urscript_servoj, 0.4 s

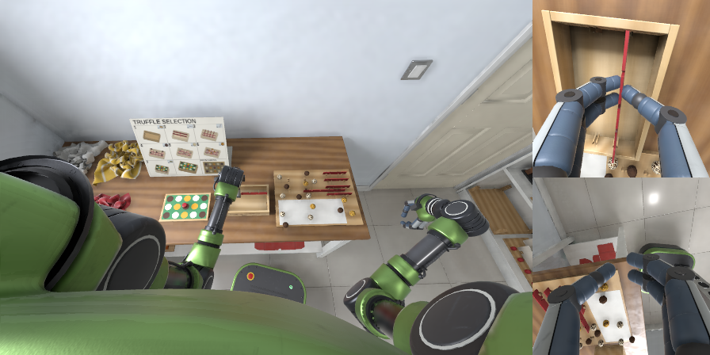R joints 38 3 110 29 -85 136, 454 -450 967, 0 0 -100, -98 -18 0, 13, tips 0 -16 145, 12 15 147, -12 15 147. L joints -1 -9 106 -13 -65 -163, 452 241 867, -10 3 -99, 96 26 -9, 0, tips 0 8 145, 12 -8 146, -12 -8 146. Torso joints 720. Base. Camera 97 15 1709, 48 12 -87, 23 -97 0
servoj([0.6712, 0.0542, 1.9241, 0.5036, -1.4847, 2.3756]) # right
rq_move(228) # right
set_thumb([0.000, -0.016, 0.145]) # right
set_index([0.012, 0.015, 0.147]) # right
set_middle([-0.012, 0.015, 0.147]) # right
servoj([-0.0135, -0.1497, 1.8581, -0.2205, -1.1384, -2.8477]) # left
rq_move(255) # left
set_thumb([0.000, 0.008, 0.145]) # left
set_index([0.012, -0.008, 0.146]) # left
set_middle([-0.012, -0.008, 0.146]) # left
set_torso([0.720])
set_base([0.000, 0.000, 0.0000])

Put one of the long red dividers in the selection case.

rq_move(227) # right
set_thumb([0.000, -0.016, 0.146]) # right
servoj([0.0322, -0.1633, 1.7984, -0.1498, -1.0389, -2.8732]) # left
set_thumb([0.000, -0.001, 0.141]) # left
set_index([0.012, 0.001, 0.142]) # left
set_middle([-0.012, 0.001, 0.142]) # left
set_base([0.000, 0.000, -0.0001])
